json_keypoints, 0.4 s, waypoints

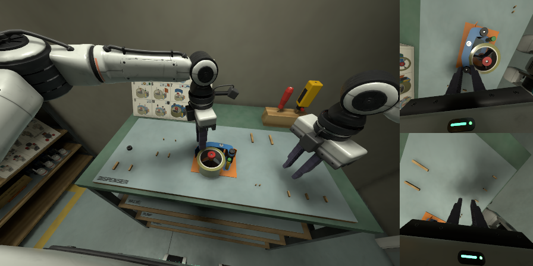R 394 -246 93, -1 0 -100, -91 -42 1, 27. L 467 48 93, 1 0 -100, -93 -37 -1, 25. Base. Head 8 45. Camera 150 11 465, 70 9 -71, 13 -99 0
{"right": {"points": [394.7, -245.6, 212.7, 415.3, -235.9, 92.6, 372.9, -255.4, 92.9]}, "left": {"points": [466.4, 47.4, 213.3, 446.4, 39.2, 93.2, 487.9, 55.9, 93.5]}, "base": [0.0, 0.0, 0.000], "head": [0.131, 0.793]}

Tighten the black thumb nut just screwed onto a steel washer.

{"right": {"points": [395.0, -245.7, 212.5, 415.6, -236.0, 92.4, 373.2, -255.5, 92.6]}, "left": {"points": [467.7, 47.1, 213.5, 460.6, 26.2, 93.4, 474.2, 68.8, 93.5]}}
